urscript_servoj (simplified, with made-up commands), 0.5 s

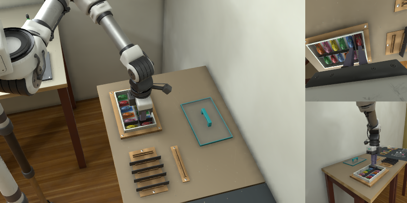R joints -58 102 111 133 96 66 113, 581 -23 54, 0 1 -100, -13 -99 -1, 14. Torso joints 642. Base. Camera 303 -786 1071, 25 60 -76, 93 -38 0
servoj([-1.0059, 1.7848, 1.9424, 2.3219, 1.6706, 1.1597, 1.9711])
rq_move(223)
set_torso([0.642])
set_base([0.000, 0.000, 0.0000])

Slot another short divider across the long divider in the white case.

servoj([-0.7185, 1.7579, 1.8865, 2.3326, 1.6513, 1.2128, 1.6690])
